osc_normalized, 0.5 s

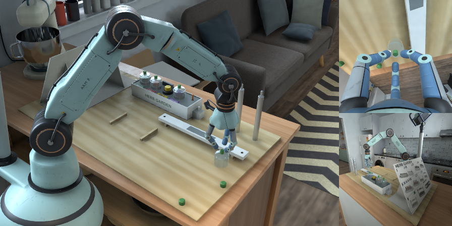R 376 -355 89, 1 -1 -100, 66 -75 1, 27, tips 0 -21 146, 18 11 147, -19 11 146. Base. Camera -557 -840 889, 67 51 -54, 60 -80 0

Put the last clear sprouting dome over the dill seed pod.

[0.000, -0.002, -0.123, 0.000, 0.000, 0.000, 0.81, 0.000, 0.042, 0.000, -0.048, -0.027, 0.006, 0.036, -0.018, 0.001, 0.000, 0.000, 0.000]
